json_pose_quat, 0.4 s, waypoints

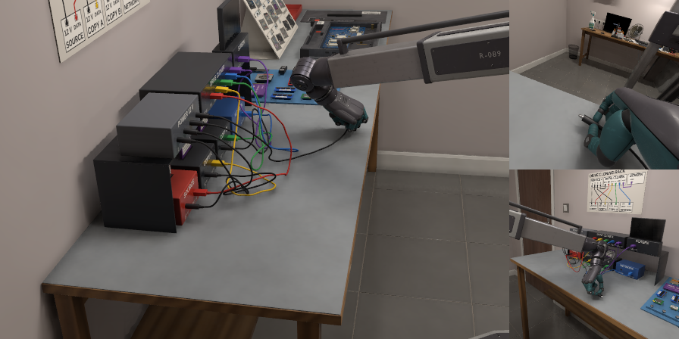R 621 -284 9, 11 -39 -92, -99 -16 -5, 0, tips 18 38 104, 20 56 103, 7 33 70, -8 29 64, -17 31 56. Base. Camera 124 1388 777, 38 -80 -46, -91 -41 -4
{"arm": {"position": [0.621, -0.284, 0.009], "rotation": [0.115, 0.743, -0.637, 0.171], "gripper": 0.000, "thumb": [0.018, 0.038, 0.104], "index": [0.020, 0.056, 0.103], "middle": [0.007, 0.033, 0.070], "ring": [-0.008, 0.029, 0.064], "little": [-0.017, 0.031, 0.056]}, "base": [0.000, 0.000, 0.000]}

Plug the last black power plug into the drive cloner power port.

{"arm": {"position": [0.630, -0.263, 0.077], "rotation": [0.107, 0.782, -0.586, 0.183], "thumb": [0.019, 0.045, 0.098], "index": [0.020, 0.051, 0.100], "middle": [0.007, 0.033, 0.069], "ring": [-0.008, 0.029, 0.063], "little": [-0.017, 0.031, 0.055]}}
